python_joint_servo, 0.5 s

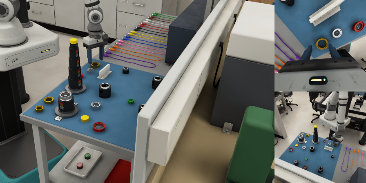R joints -51 33 130 -1 16 56, 308 303 36, 0 0 -100, -7 -100 0, 58. Torso joints 544. Base. Camera 1400 -607 732, -56 64 -52, 72 69 6
arm.servo_j([-0.887, 0.584, 2.276, -0.019, 0.280, 0.975])
arm.gripper.move(0.058)
torso.move(0.544)
base.move(0.000, 0.000, 0.000)

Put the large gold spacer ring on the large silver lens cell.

arm.servo_j([-0.866, 0.622, 2.282, -0.022, 0.237, 0.957])
